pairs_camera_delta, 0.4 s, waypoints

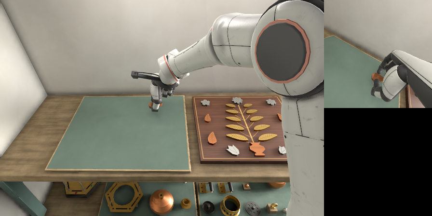R -34 -14 866, -17 76 62, -2 -63 77, 12, tips 24 42 155, 26 86 157, 9 64 89, -14 61 80, -31 60 72. Base. Camera 605, -4 -76 -65

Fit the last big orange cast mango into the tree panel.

position x=+128 y=+0 z=-11 rotation rx=-0.6 ry=-18.4 rz=-15.0 grip=-12 thumb thumb_x=+2 thumb_y=+15 thumb_z=-7 index index_x=+2 index_y=-14 index_z=-7 middle middle_x=+0 middle_y=-1 middle_z=+1 ring ring_x=+0 ring_y=+0 ring_z=+0 little little_x=+0 little_y=+0 little_z=+0 | base forward=+0 left=+0 turn_left=+0.0
